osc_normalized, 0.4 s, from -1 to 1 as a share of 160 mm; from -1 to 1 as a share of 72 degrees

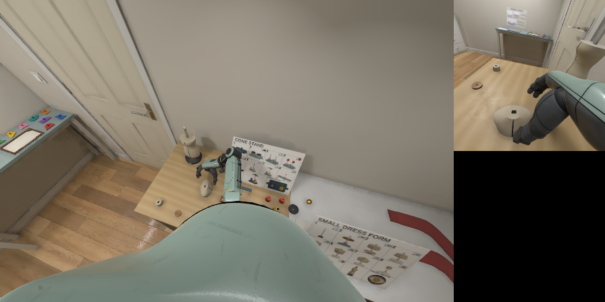R 495 223 90, -41 11 -90, 27 96 0, 95, tips 20 -1 149, 31 113 150, 8 113 150, -13 48 80. Base. Head 12 54. Camera 102 15 983, 57 12 -81, 20 -98 0

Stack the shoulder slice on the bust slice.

[0.009, -0.022, -0.004, 0.010, 0.028, 0.071, -0.64, 0.000, 0.000, 0.000, 0.000, 0.000, 0.000, 0.000, 0.000, 0.000, 0.000, 0.000, 0.000, 0.000, 0.000, 0.000, 0.000, 0.000]
